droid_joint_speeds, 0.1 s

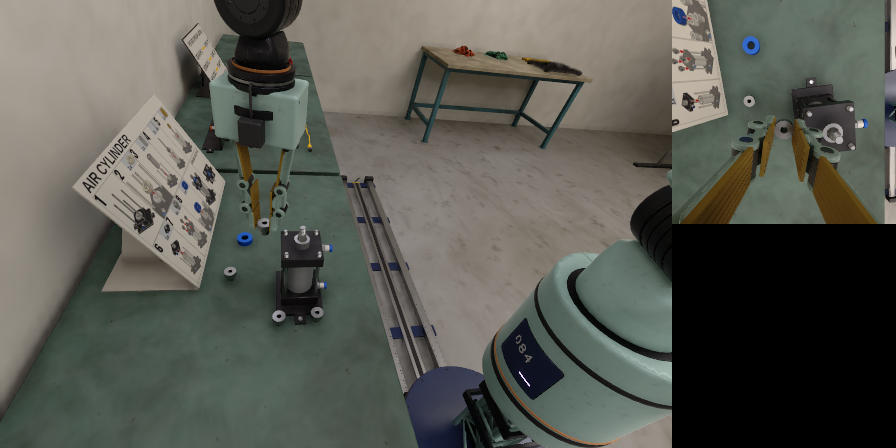R joints 18 29 113 0 38 87, 679 -213 1048, 1 0 -100, -96 26 -1, 25. Torso joints 157. Camera 660 254 1433, -19 -74 -64, -98 14 12

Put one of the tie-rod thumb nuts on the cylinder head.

[0.00, -0.02, 0.00, 0.01, 0.02, -1.46, 0.91, 0.000]
